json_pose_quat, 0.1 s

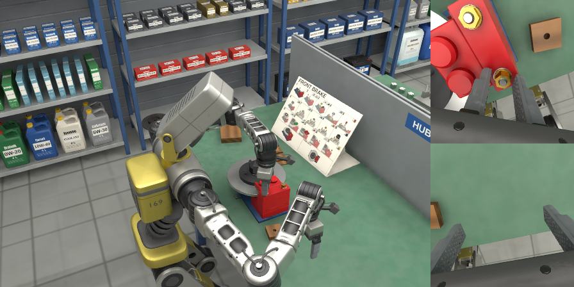R 329 -361 132, 0 -1 -100, -1 -100 1, 100. L 333 -98 144, 0 0 -100, -62 -79 0, 28. Base. Camera -223 -1075 1149, 29 76 -58, 92 -39 -5
{"right": {"position": [0.329, -0.361, 0.132], "rotation": [0.003, 1.000, -0.005, 0.000], "gripper": 0.100}, "left": {"position": [0.333, -0.098, 0.144], "rotation": [0.001, 0.945, -0.326, 0.001], "gripper": 0.028}, "base": [0.000, 0.000, 0.000]}

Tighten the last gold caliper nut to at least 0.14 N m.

{"right": {"position": [0.329, -0.362, 0.132]}, "left": {"position": [0.333, -0.098, 0.148]}}
